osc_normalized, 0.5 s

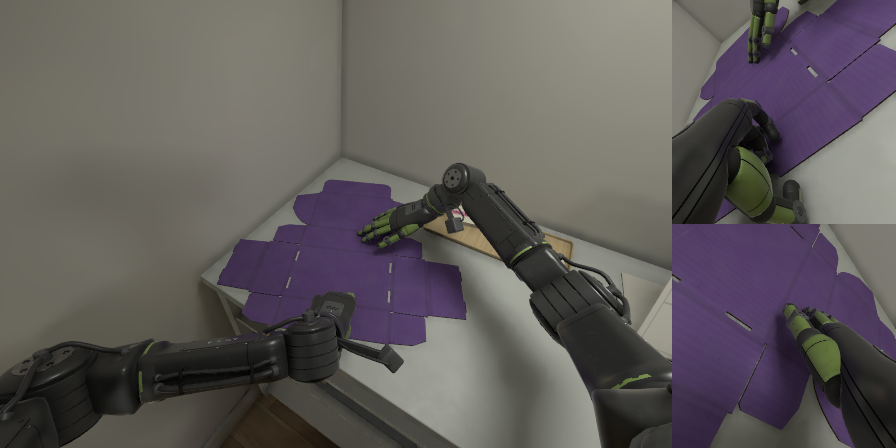R 561 -321 -6, -1 -9 -100, 45 89 -9, 32, tips 55 104 75, 27 145 96, 4 158 96, -18 145 97, -40 123 85. L 384 -112 0, 10 -5 -99, -87 48 -11, 30, tips 16 -15 107, 16 -78 108, 6 -43 75, -10 -40 66, -21 -39 59. Base. Head -15 44. Camera 97 -21 571, 70 -19 -69, -26 -96 0

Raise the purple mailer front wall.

[0.000, 0.000, 0.000, 0.000, 0.000, 0.000, 0.63, 0.000, 0.000, 0.000, 0.003, 0.000, 0.005, 0.004, -0.027, 0.023, -0.001, -0.005, 0.013, 0.000, 0.000, 0.000, 0.084, -0.039, 0.004, 0.000, 0.000, 0.000, 0.36, -0.003, -0.007, -0.003, 0.000, 0.000, 0.000, 0.000, 0.000, 0.000, 0.000, 0.000, 0.000, 0.000, 0.000, 0.000, 0.000, 0.000, 0.000, 0.000, 0.000]
